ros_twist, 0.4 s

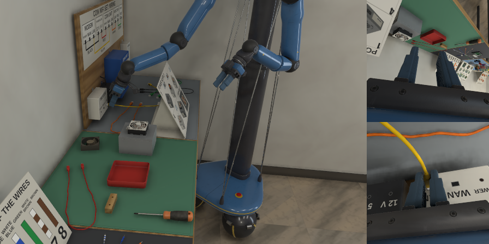R 625 -411 83, 24 -31 -92, 79 62 0, 13. L 426 122 298, 68 -18 -71, 26 96 0, 34. Base. Camera 1577 883 805, -68 -57 -46, -66 75 6

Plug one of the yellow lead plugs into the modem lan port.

right_twist: {linear: {x: 0.011, y: -0.012, z: -0.001}, angular: {x: -0.02, y: -0.01, z: 0.01}}
right_gripper: {position: 0.000}
left_twist: {linear: {x: 0.000, y: 0.000, z: 0.000}, angular: {x: 0.00, y: 0.00, z: 0.00}}
left_gripper: {position: 0.034}
cmd_vel: {linear: {x: 0.000, y: 0.000}, angular: {z: 0.000}}
